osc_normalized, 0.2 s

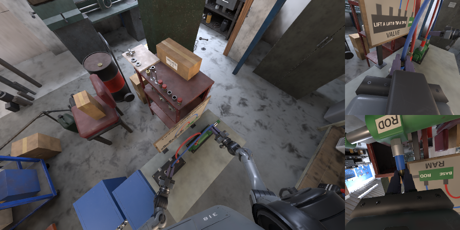R 396 -418 155, 94 22 -27, -22 98 1, 14. L 235 -19 153, 79 -60 -14, -60 -80 0, 14. Base. Camera 218 -20 1027, 40 -14 -90, -33 -95 0

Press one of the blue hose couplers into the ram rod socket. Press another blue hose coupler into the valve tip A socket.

[0.012, -0.003, 0.024, -0.009, -0.023, 0.001, 0.99, 0.005, -0.007, 0.024, -0.009, -0.015, 0.002, 1.00, 0.000, 0.000, 0.000]
